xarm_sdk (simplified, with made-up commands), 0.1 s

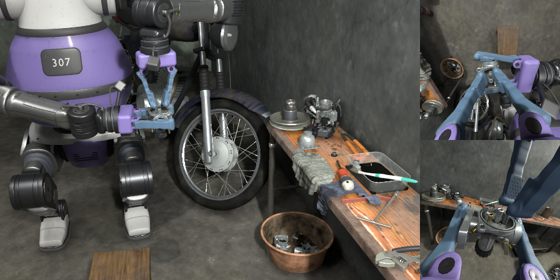R 506 283 209, 10 100 -1, 100 -10 1, 84. L 524 262 258, 0 0 -100, 13 -99 0, 12. Camera 1535 204 615, -89 16 -42, 19 98 -3
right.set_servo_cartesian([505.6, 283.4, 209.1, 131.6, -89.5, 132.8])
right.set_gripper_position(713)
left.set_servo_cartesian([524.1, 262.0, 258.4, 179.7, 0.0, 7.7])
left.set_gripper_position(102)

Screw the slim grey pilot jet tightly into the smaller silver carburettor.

right.set_servo_cartesian([505.5, 283.4, 209.6, 134.8, -89.5, 129.6])
right.set_gripper_position(632)
left.set_servo_cartesian([526.6, 262.5, 256.4, 179.7, 0.0, 14.7])
left.set_gripper_position(77)
